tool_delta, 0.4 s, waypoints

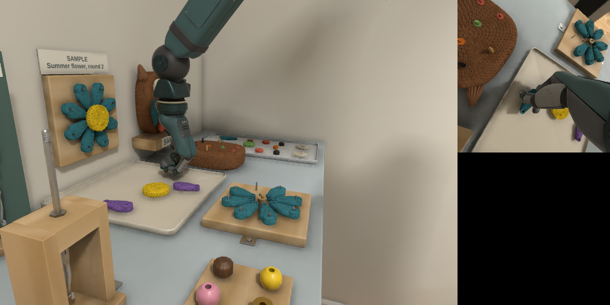R -138 230 635, -52 80 31, 69 60 -41, 0, tips 45 55 115, 21 42 63, 5 40 110. Base. Camera 259, 1 29 96, 100 -3 0

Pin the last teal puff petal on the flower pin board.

R501500467500528537501t497502500i500499501m500500499 B500500500
